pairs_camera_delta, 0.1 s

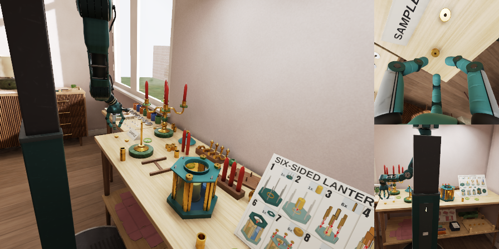R -465 10 1258, -9 94 32, -71 17 -68, 40, tips 0 -28 152, 25 14 153, -24 14 152. Base. Camera 544, 9 -94 -33

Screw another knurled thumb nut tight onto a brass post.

position x=+2 y=+22 z=+9 rotation rx=+0.0 ry=+0.1 rz=+0.0 grip=+1 thumb thumb_x=+0 thumb_y=+0 thumb_z=+0 index index_x=+0 index_y=+0 index_z=+0 middle middle_x=+0 middle_y=+0 middle_z=+0 | base forward=+0 left=+0 turn_left=+0.0
